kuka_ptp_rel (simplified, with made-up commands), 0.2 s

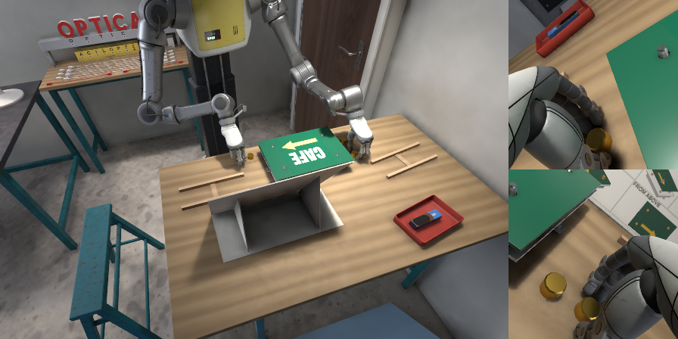R joints 9 25 -52 118 -12 -88 66, 478 -123 18, 0 0 -100, 99 -14 0, 33, tips 15 26 134, 25 75 136, 7 75 135, -11 44 72. L joints 22 18 -10 84 13 -67 14, 699 313 19, 0 0 -100, -100 2 0, 33, tips 15 -26 134, 25 -75 135, 7 -75 135, -11 -44 72. Torso joints 829. Base. Camera 1281 -440 819, -63 30 -71, 47 88 -4

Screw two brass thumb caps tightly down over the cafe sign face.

R: GRIP(19.2)
R: SET_thumb({thumb_x 0.5, thumb_y 3.6, thumb_z 0.0})
R: SET_index({index_x 0.0, index_y -2.0, index_z 0.0})
R: SET_middle({middle_x 0.0, middle_y -3.5, middle_z 0.0})
L: GRIP(20.2)
L: SET_thumb({thumb_x 0.5, thumb_y -6.4, thumb_z 0.1})
L: SET_index({index_x 0.0, index_y 5.1, index_z 0.2})
L: SET_middle({middle_x 0.0, middle_y 2.7, middle_z 0.0})
